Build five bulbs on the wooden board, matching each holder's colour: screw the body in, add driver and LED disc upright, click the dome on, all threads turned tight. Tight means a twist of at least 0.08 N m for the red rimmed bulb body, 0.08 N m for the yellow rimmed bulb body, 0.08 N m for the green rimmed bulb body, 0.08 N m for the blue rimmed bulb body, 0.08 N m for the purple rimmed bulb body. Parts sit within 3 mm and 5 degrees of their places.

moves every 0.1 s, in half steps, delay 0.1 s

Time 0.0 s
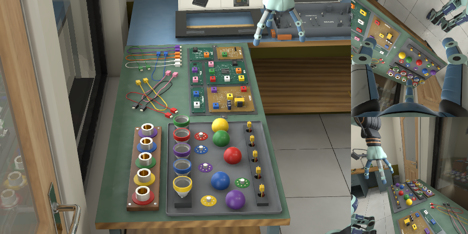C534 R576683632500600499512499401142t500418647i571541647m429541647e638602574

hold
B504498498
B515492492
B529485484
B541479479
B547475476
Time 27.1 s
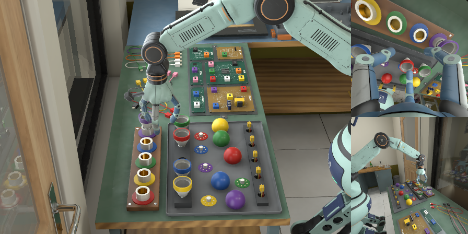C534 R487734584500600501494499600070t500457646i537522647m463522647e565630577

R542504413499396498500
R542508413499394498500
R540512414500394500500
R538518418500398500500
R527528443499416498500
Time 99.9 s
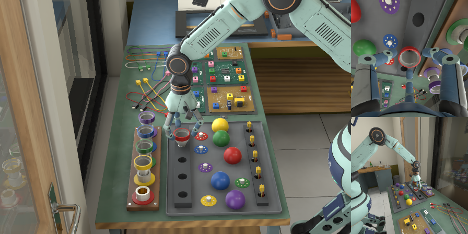C534 R501746594500600500403500526061t500462647i534520646m466519646e568628582

R500502500t500505500i496498500m504498500
Rt500505500i496498500m504498500
Rt500505500i496498500m504498500
Rt500502500i496498500m504498500
Ri500499500m501499500
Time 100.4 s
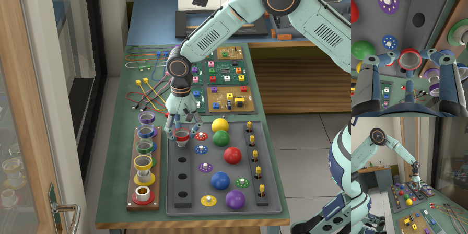C534 R501747594500600500404500526049t500469647i528517647m472517647e567628582

R500496500t500505498i496497498m505497498
R500472500t500508497i491495497m509495497
R498448497501492497500t500510497i489494496m511493496
R491438480501456497500
R482440462500416500500
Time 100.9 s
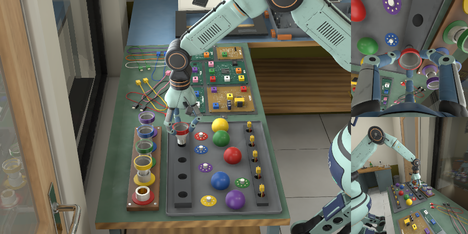C534 R500738592500600500401500512047t500470646i527516646m472516646e570625581

R476450447500398500500
R472462435502394499500
R467472431500394500500
R465476428499394498500
R465480428500396500500
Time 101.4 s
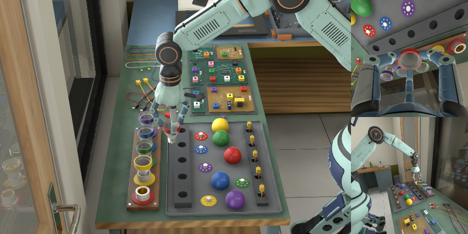C534 R493728577500600500429500430046t500470646i527516646m472516646e571624575

R465484428500396500500
R465484428500394500500
R465486428500394500500
R465488428500396500500
R466494425500394500500
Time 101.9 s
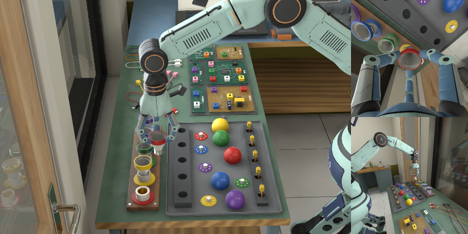C534 R484724556500600501521500402046t500470646i527516646m472516646e565630567

R466500425500394500500
R466508429500396500500
R468528437500394500500
R474546448498398501500
R485548470498416501500
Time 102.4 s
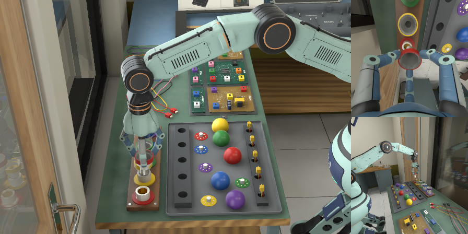C534 R475728537500600500594500466046t500470646i527516646m472516646e558642557

R495538491500438500500
R500522500500464500500
hold
hold
hold
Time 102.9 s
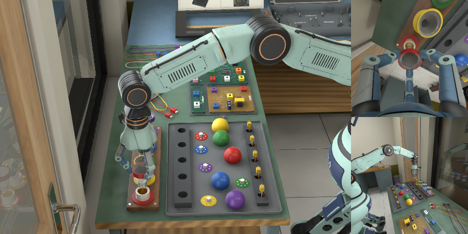C534 R473734535500600500600500505046t500470646i527516646m472516646e555649555

R500512500
R500526500
R500528500
R498522501
R497516502
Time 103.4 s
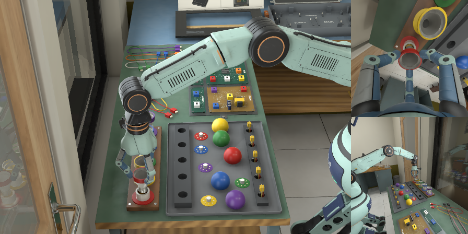C534 R473739535500600500600500504046t500470646i527516646m472516646e554650555

R498512504501504502500
R498506504500528500500
R498502501498556501500
R500500500498582501500
R501500502500600500500
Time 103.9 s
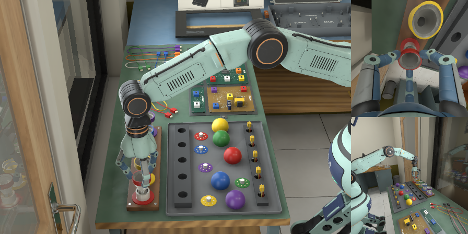C534 R473741535500600499594500466046t500470647i527516646m472516646e554651555

R501500502500608500500
R500500500500610500500
R501500502500610500500
R501500502500610500500
R502500499500610500500
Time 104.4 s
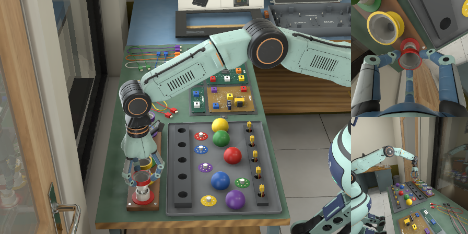C534 R473742536500600500528500404046t500470647i527516646m472516646e554651555

R502500499500608500500
R502500499500610500500
R502500499500610500500
R500500500500610500500
R500500500500610500500
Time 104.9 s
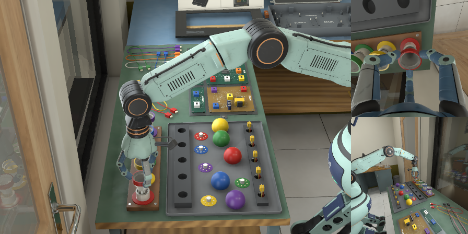C534 R473742535500600500424500435046t500470647i527516646m472516646e554651555

R502500499500610500500
R502500499500610500500
R500500500500610500500
R499500498498610501500
R499500498498610501500
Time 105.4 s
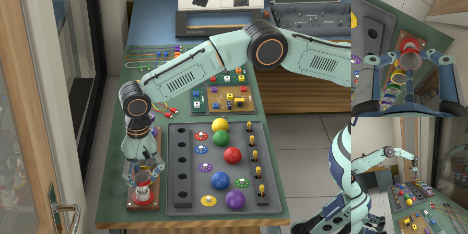C534 R473742535501600500406500533046t500470647i527516646m472516646e554652555

R499500498500610500500
R499500498500610500500
R500500500500608500500
R500500500498608501500
R497500499498610501500
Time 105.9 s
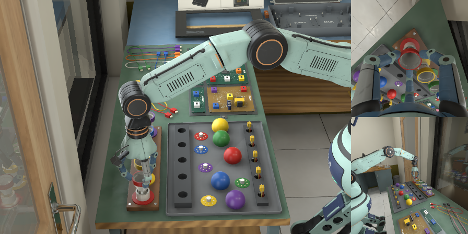C534 R473742535501600500471500596046t500470647i527516646m472516646e553652555

R498500501500610500500
R498500501500610500500
R500500500500608500500
R500500500500606500500
R498500501500590500500
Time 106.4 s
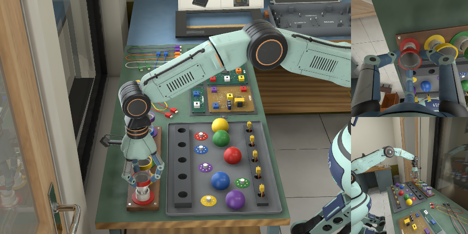C534 R473742535500600500568500574046t500470647i527516646m472516646e553652555

R498500501501566502500
R500500500501536502500
hold
hold
Rt500507498i493496498m508495497
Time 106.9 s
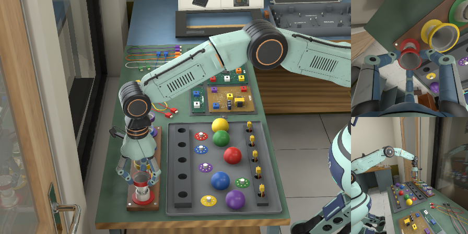C534 R473742535500600500592500540046t500470647i527516646m472516646e553652555

R501500502500494500500t500502499i497498499m503498499
R501500502500474500500t500499500i501500500m499501500
R503500501500452500500t500497500i503502500m497502500
R502500499500426500500t500496500i504502500m496503500
R500500500500402500500m497502500
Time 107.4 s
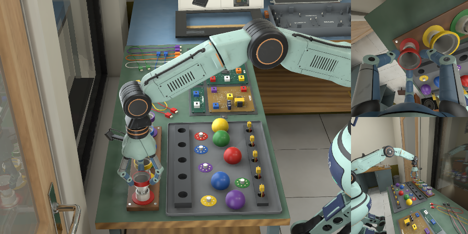C534 R473742535500600500572500569053t500466647i530518646m470518646e554651555

R500500500500392500500i501500500m499501500
R500500500500392500500t500498500
R500500500502390499500i500500501
R500500500502392499500
R500500500500392500500i501501500
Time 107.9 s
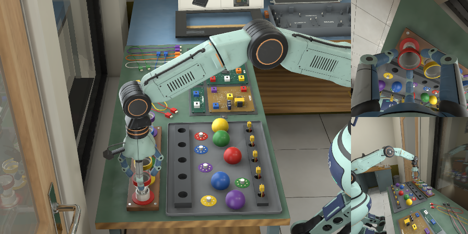C534 R473742535500600500487500599057t500463647i531518647m468519646e553652555

R500500500500390500500
R498500501500390500500
R500500500502390499500
R500500500502390499500
R500500500500390500500
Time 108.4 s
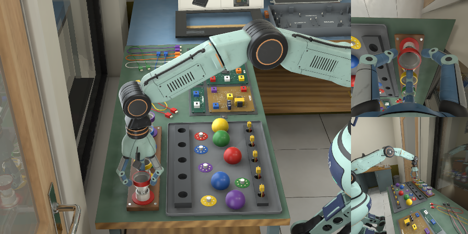C534 R473742535500600500408500539058t500463647i532519646m468519646e553652555

R500500500500390500500
R500500500502390499500
R500500500502390499500
R500500500500392500500
R500500500500390500500
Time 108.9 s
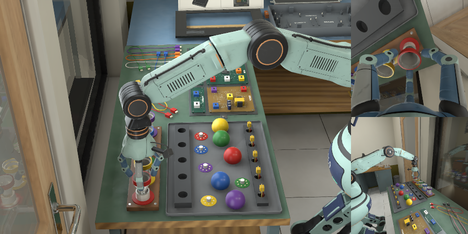C534 R473742535500600500420500440058t500463647i532519646m468519646e553652555

R500500500502390499500
R500500500502390499500
R500500500500392500500
R500500500500392500500
R500500500502390499500
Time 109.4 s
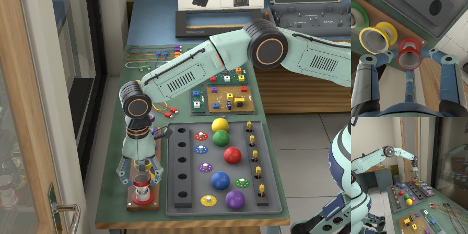C534 R473742535500600500512500401058t500463647i532519646m468519646e554651555

R500500500502390499500
R500500500500398500500
R500500500500436500500
hold
hold
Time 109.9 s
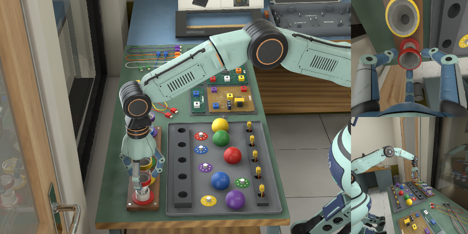C534 R473742535500600500580500440058t500463647i532519646m468519646e554652555

hold
R500498500500502500500t500505500i496498500m504498500
R500498500500504500500
R500500500500508500500t500505500i496498500m504498500
R500500500500514500500t500501499i496498500m503498500
R500500500500528500500t500502499i498499500m501499500
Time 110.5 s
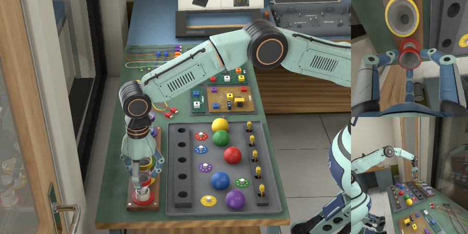C534 R473742535500600500577500436051t500467647i529517646m471517646e554652555

R500502500500548500500t500506498i494496498m505496498
R500502500498574501500t500510498i490494497m510494497
R500500500498598501500t500510497i489494496m511493496
R500500500500608500500
R500500500500610500500
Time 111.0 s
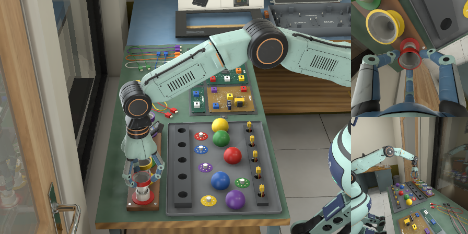C534 R473742535500600500531500405048t500468646i528517646m473516646e554651555

R500500500500608500500
R500500500500608500500m510494497
R499500498498610501500
R499500498498610501500
R500500500500608500500
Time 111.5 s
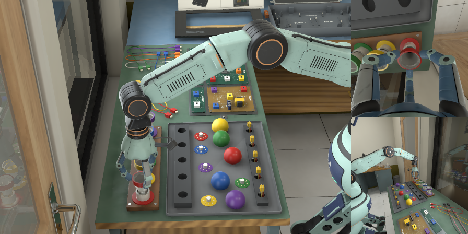C534 R473742535500600500433500426048t500468646i528517646m472516646e553652555

R500500500500610500500
R500500500498610501500
R498500501498610501500
R498500501500610500500i491493497
R500500500500610500500
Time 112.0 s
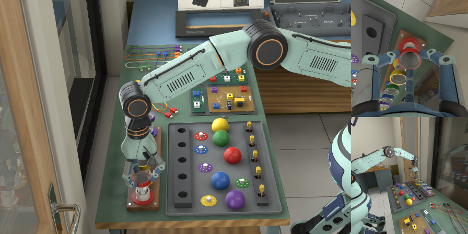C534 R473743535500600500405500530048t500468646i528516646m472516646e553652555

R500500500500610500500
R500500500498608501500
R500500500498608501500
R500500500500610500500
R500500500500610500500
